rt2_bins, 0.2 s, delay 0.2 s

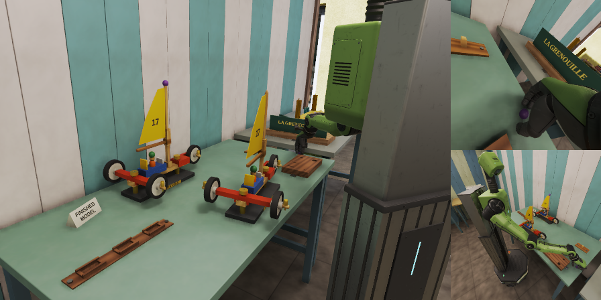R 695 -294 17, -1 0 -100, 95 -31 -1, 38, tips 15 20 124, 24 73 125, 6 74 126, -10 40 66. Base. Camera -535 610 493, 89 -35 -31, -36 -93 3

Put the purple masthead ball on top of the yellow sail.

0 129 128 128 128 128 128 171 128 132 128 128 124 128 128 123 128 128 128 128 128 128 128
